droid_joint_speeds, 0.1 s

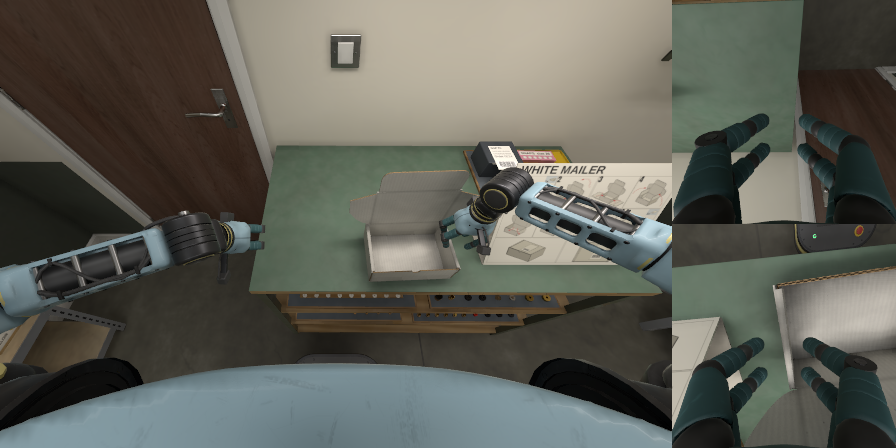R joints 51 67 -74 104 68 -71 -47, 440 -323 955, 7 0 -100, 8 100 0, 39, tips 19 -28 131, 19 27 131, -19 27 131, -19 -27 131. L joints 34 69 -64 136 30 -72 -22, 414 217 1014, 50 -2 -86, 4 100 0, 30, tips 18 23 131, 19 -23 131, -19 -23 131, -19 23 131. Torso joints 855. Base. Head 0 58. Camera 122 0 1541, 53 0 -85, 0 -100 0

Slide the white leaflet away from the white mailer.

[0.37, 0.30, 0.00, 0.21, 0.39, -0.38, 1.41, 0.61, 0.000, 0.000, 0.000, 0.000, 0.000, 0.000, 0.000, 0.000, 0.000, 0.000, 0.000, 0.000, 0.01, 0.00, 0.01, 0.00, 0.01, -0.01, 0.00, 0.73, 0.000, 0.000, 0.000, 0.000, 0.000, 0.000, 0.000, 0.000, 0.000, 0.000, 0.000, 0.000, -0.003, 0.000, 0.000, 0.00, 0.00, 0.00]
